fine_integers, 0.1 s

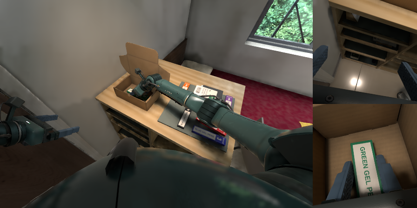R 656 8 23, 48 52 -70, 74 -68 1, 36. L 408 278 144, 56 -43 -71, -61 -79 0, 110. Base. Head -12 50. Camera 104 -16 541, 63 -13 -77, -21 -98 0
65581,811,2325,-24200,-10689,-10166,3599,40846,27850,14384,25477,-8730,10551,11000,0,0,0,-2083,8740

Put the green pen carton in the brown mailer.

65589,818,2237,-24275,-10707,-10019,4888,40853,27841,14379,25455,-8729,10549,11000,-4,13,-1,-2082,8739
